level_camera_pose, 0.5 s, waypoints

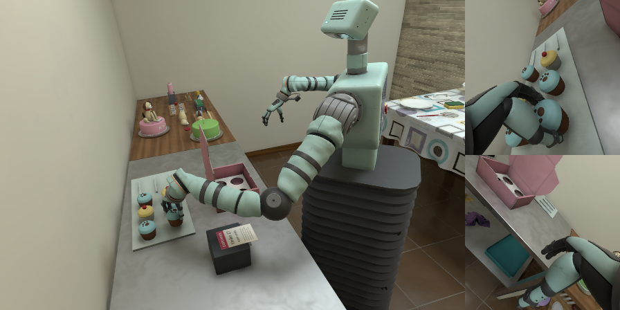R 162 561 1371, 0 100 -1, -96 0 -28, 76, tips 12 -5 105, 18 83 105, 4 83 105. L -260 647 807, 0 100 0, 74 0 -67, 52, tips 13 -6 104, 18 -70 105, 4 -71 105. Base. Camera 713, -4 47 88, 100 9 0
R540640593500600499404500472076t500500500i500500500m500500500 L435662452500600500574500433052t500500500i500500500m500500500 B500500500

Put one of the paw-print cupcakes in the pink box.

R541640593500600499404500472076 L438631456500600500574500433036t500495500i500504500m500501501
